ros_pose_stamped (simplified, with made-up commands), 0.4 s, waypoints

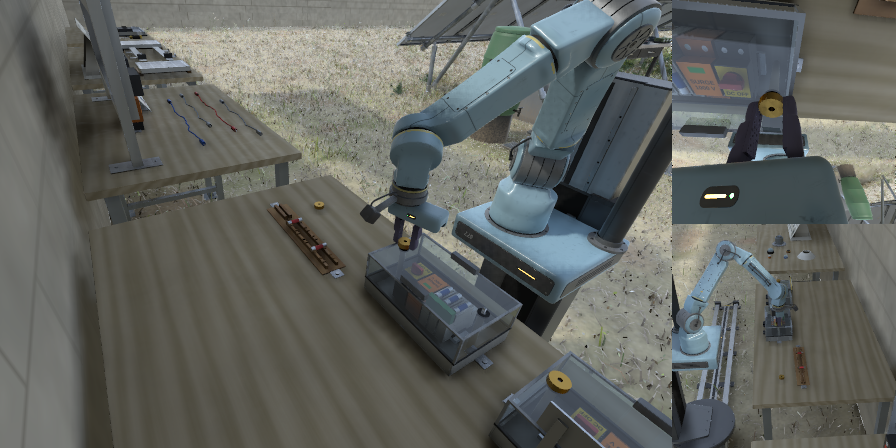R 523 24 111, -1 0 -100, 30 -95 0, 25. Base. Camera 955 437 524, -46 -69 -56, -85 53 5
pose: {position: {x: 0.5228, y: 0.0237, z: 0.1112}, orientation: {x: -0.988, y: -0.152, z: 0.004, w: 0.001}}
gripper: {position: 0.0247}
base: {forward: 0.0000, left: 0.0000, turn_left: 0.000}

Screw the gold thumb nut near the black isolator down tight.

pose: {position: {x: 0.5111, y: 0.0223, z: 0.1092}, orientation: {x: -0.957, y: 0.289, z: 0.008, w: -0.006}}
gripper: {position: 0.0154}
base: {forward: 0.0000, left: -0.0001, turn_left: 0.000}
